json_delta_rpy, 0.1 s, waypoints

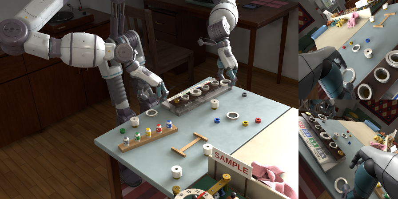R 468 -248 853, 1 1 -100, 94 35 1, 35, tips 23 20 140, 23 96 141, 9 54 93. L 610 100 848, 1 -1 -100, -94 34 -1, 30, tips 23 -23 136, 24 -92 137, 9 -56 79. Base. Camera 1504 -1176 1673, -65 57 -51, 68 73 -6

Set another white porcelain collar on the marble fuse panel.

{"right": {"position": {"x": -3.3, "y": -11.6, "z": -34.4}, "rotation": {"roll": -0.4, "pitch": 0.0, "yaw": -0.8}, "grip": 0.30, "thumb": {"thumb_x": 0.2, "thumb_y": -1.1, "thumb_z": 1.6}, "index": {"index_x": 0.1, "index_y": -0.2, "index_z": 0.3}, "middle": {"middle_x": 0.0, "middle_y": 0.4, "middle_z": -0.9}}, "left": {"position": {"x": -57.5, "y": -5.9, "z": 3.5}, "rotation": {"roll": 0.1, "pitch": 0.5, "yaw": -0.9}, "grip": 0.13, "thumb": {"thumb_x": 0.6, "thumb_y": -3.6, "thumb_z": 0.6}, "index": {"index_x": 0.4, "index_y": 3.9, "index_z": -0.7}, "middle": {"middle_x": 0.0, "middle_y": -0.1, "middle_z": 0.0}}, "base": {"forward": -0.1, "left": -0.2, "turn_left": 0.0}}
